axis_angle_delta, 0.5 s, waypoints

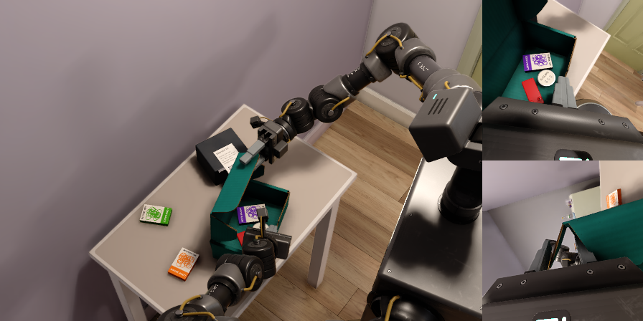R 521 -170 220, 28 96 -2, -2 -1 -100, 46. L 412 -97 92, 14 -73 -66, -98 -19 -1, 0. Base. Camera 125 661 1558, 25 -51 -82, -90 -43 -1

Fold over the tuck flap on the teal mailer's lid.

right position: 0.7 -0.8 1.5; rotation: -0.04 1.00 0.01 18.5; gripper: 4.8
left position: 0.0 1.1 1.4; rotation: 0.89 0.42 -0.17 1.3
base: 0.0 0.0 0.0
